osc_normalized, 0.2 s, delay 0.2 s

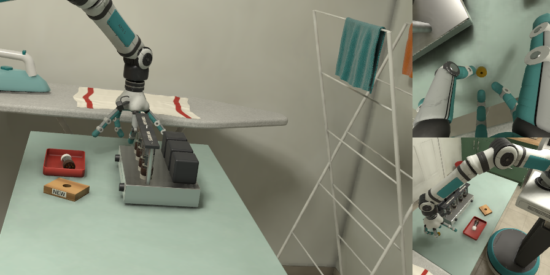R 511 520 55, 0 1 -100, -23 97 1, 45, tips 0 -31 147, 113 -37 129, 17 25 146, -18 25 146, -113 -37 129. Camera 481 -1260 603, 15 95 -28, 98 -11 14

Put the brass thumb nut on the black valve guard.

[0.001, -0.001, -0.076, 0.000, 0.000, 0.000, 0.42, 0.000, 0.000, 0.000, 0.000, 0.000, 0.000, 0.000, 0.000, 0.000, 0.000, 0.000, 0.000, 0.000, 0.000, 0.000]
